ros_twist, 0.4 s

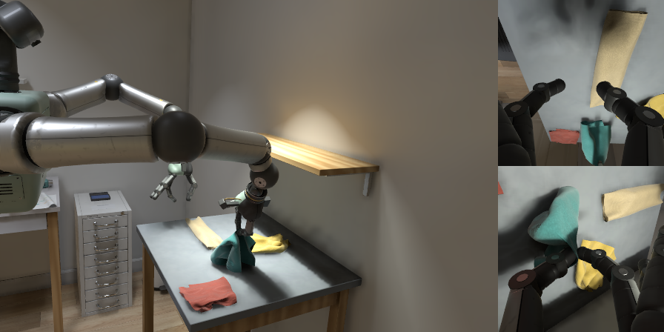R 646 -114 137, -2 53 -85, -3 85 53, 0, tips 0 -15 144, 23 89 140, 0 2 146, -23 79 145. L 552 227 130, 1 -21 -98, 100 2 0, 36, tips 0 28 145, 23 -103 129, 0 -26 146, -23 -102 129. Base. Camera 227 -1034 560, 42 88 -22, 91 -41 7

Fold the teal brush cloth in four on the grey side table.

right_twist: {linear: {x: 0.007, y: -0.076, z: -0.066}, angular: {x: 0.31, y: 0.02, z: 0.01}}
right_gripper: {position: 0.000}
right_thumb: {thumb_x: 0.000, thumb_y: 0.000, thumb_z: 0.000}
right_index: {index_x: 0.000, index_y: 0.000, index_z: 0.000}
right_middle: {middle_x: 0.000, middle_y: 0.000, middle_z: 0.000}
right_ring: {ring_x: 0.000, ring_y: 0.000, ring_z: 0.000}
left_twist: {linear: {x: 0.000, y: -0.001, z: 0.001}, angular: {x: 0.00, y: 0.00, z: 0.00}}
left_gripper: {position: 0.036}
left_thumb: {thumb_x: 0.000, thumb_y: 0.000, thumb_z: 0.000}
left_index: {index_x: 0.000, index_y: 0.000, index_z: 0.000}
left_middle: {middle_x: 0.000, middle_y: 0.000, middle_z: 0.000}
left_ring: {ring_x: 0.000, ring_y: 0.000, ring_z: 0.000}
cmd_vel: {linear: {x: 0.000, y: 0.000}, angular: {z: 0.000}}
